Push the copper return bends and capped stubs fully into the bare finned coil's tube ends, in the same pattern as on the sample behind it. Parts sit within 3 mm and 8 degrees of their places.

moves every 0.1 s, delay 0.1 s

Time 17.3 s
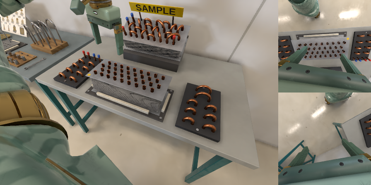C547 R637560255500600500424500565110e620528187 L471559358500600499424500565110e407519329 E541547

hold
B501503502
B504511506
R499499501 L499500501 B508522513
B512533519
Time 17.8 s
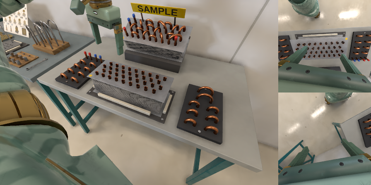C547 R636560255500600501424499565110e619528188 L471558358500600500424500565110e406519330 E541547

B515542524
B517550529
B519556533
B520559534
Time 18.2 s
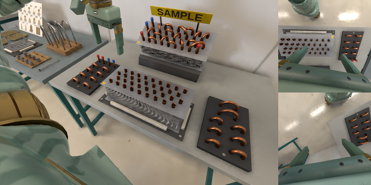C547 R637560255500600501424500565110e620528188 L471558358500600499424500565110e407519330 E541547

B521562535
L499500500 B521562535
B521560534
B519554532
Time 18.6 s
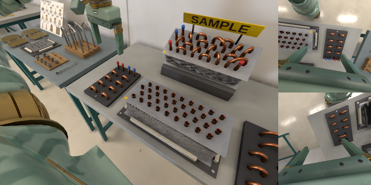C547 R637560255500600500424500565110e620528187 L471559358500600499424500565110e407519329 E541547

B516547528
B513538522
B510529516
B507518510
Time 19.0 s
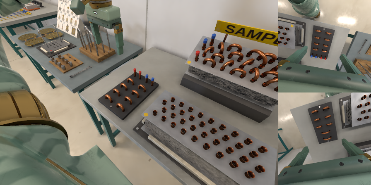C547 R637560254500600500424500565110e620528187 L471559358500600499424501565110e407519329 E541547

hold
hold
hold
hold
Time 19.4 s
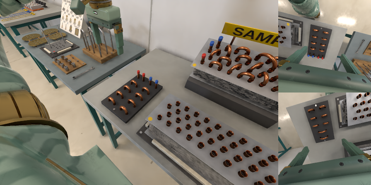C547 R637560255500600501424500565110e620528188 L471558358500600499424500565110e407519330 E541547

hold
hold
hold
E497500
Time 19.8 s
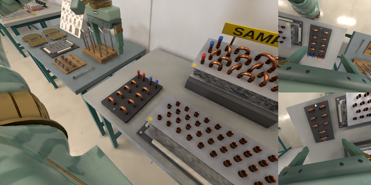C547 R637560255500600500424500565110e620528188 L471558358500600499424500565110e407519330 E541547

E479497
E449492
E416487
E391483
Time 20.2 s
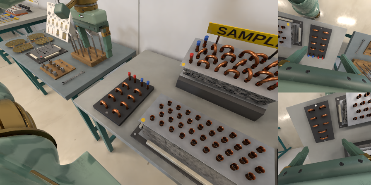C546 R630561278500600500414500551110e625529209 L450559351500600499414500551110e391520312 E531546

E382481
E391483
E418487
hold
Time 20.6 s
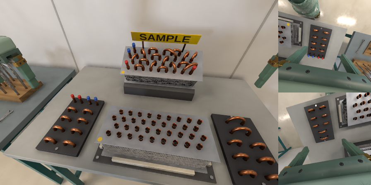C541 R594562332500600500400500507110e621530268 L400560315500600499400500507110e366521254 E504541

hold
hold
hold
hold
hold
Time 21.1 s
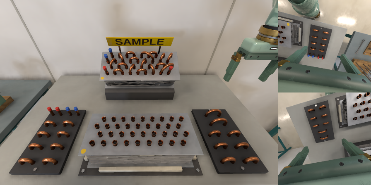C541 R587562338500600500400500499110e618531277 L394561308500600499400500499110e364522244 E500541

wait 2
R500500499500499500500
R500500499500496500500
R500501498500492500500
R500501497500489500500
R500501496500485500500
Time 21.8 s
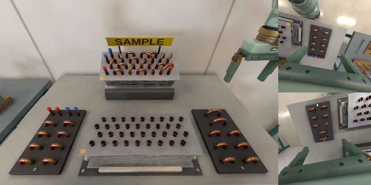C541 R587563338500600500401500489110e619531276 L394561308500600499400500499110e364522244 E500541

R499502495500482500500e503505497
R499503494500479500500
R499504494500475500500
R499503494500472501500
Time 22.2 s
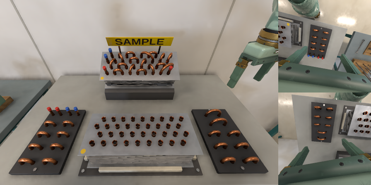C541 R586564336500600500409500458110e620532275 L394561308500600499400500499110e364522244 E500541

R499503492500470501500e504505496
R499504491500467500500e504507496
R499505491500464500500e505505494
R498505490500462500500e505504494
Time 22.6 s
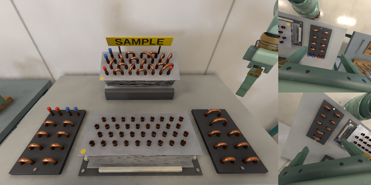C541 R586566332499600500441500419110e622534273 L394561308500600499400500499110e364522244 E500541

R498504489500460500500e505505494
R499504489500458501500e506504492
R499505489500457501500e505503493
R498506488501456500500e505505493
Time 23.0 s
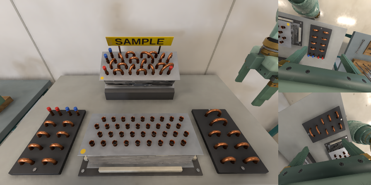C541 R585568328499600500499500400110e624535270 L394560308500600499400500499110e364521244 E500541

R498505487501454500500e506504491
R498505487500453500500e506504491
R498505487500452500500e505503492
R499505486500452500500e505505492
